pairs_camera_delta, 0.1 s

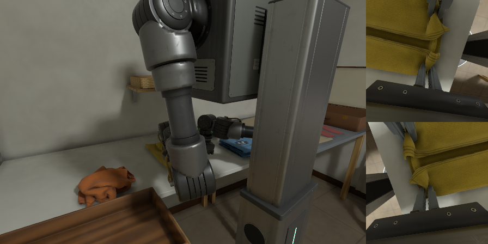R 79 202 902, -16 97 21, -48 -26 84, 8. L -25 222 837, 15 92 37, 48 26 -84, 8. Base. Camera 1234, 0 -96 -29

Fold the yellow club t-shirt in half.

R: position x=+0 y=+2 z=+2 rotation rx=+0.1 ry=+0.2 rz=-0.1 grip=-1 | L: position x=-1 y=+2 z=+2 rotation rx=-0.1 ry=+0.0 rz=+0.1 grip=-1 | base forward=+0 left=+0 turn_left=+0.0
